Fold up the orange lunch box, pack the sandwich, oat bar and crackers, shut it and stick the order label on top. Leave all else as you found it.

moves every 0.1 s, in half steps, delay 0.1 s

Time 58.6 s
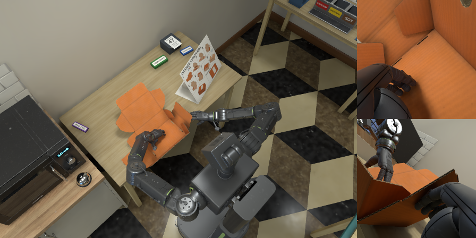C560 R506896469440580505420440506070t513498605i517580605m503581605r489581602l477582589e613838454 L454909445501600502437503422081t513508603i518411604m503410605r489410602l477413586e435829364

R451512440497504479500
R479508469 Lt500498500
R525498511500506497500i502501500
R567492539500510503500
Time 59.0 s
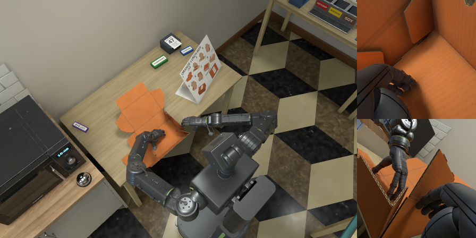C560 R500897461450586505414450509070t513498605i516582605m503581605r489581602l477582589e612850448 L454909445501600502437503422081t513508603i518411604m503410605r489410602l477413586e435828364

R600490546502512504500i503500501
R615490532502510501500 L497512492t500491503i500507501m501511501r500503500l500502501
R604482502501504496500i501499500 L494482495496500502500t500484502i500513501m500511500r500509500l500507504
R585468475499498492500 L490448499t500482502i500515501m500513500r500512500l500510505
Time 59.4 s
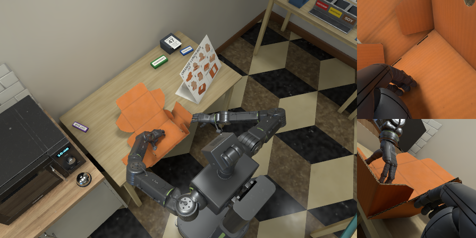C560 R515895467449586508416448514070t513498605i519582606m503581605r489581602l477582589e620841447 L454909445501600502437502422081t513507603i517415605m503411605r489412602l477415587e435828364

R553454463500492487500i499499500 L481430494500492500500t500486500i500513500m500513500r500512500l500511504
R517442465499486483500i499500500 L474438478503482500500t500491500i500511500m500511500r500512500l500510502
R488438474499482480500i499500500 L469460460507472498500t500499500i500505500m500512500r500512500
R467436477497480479500 L465476449507466495500t500498500i500504500m500505500r500505500l500504500
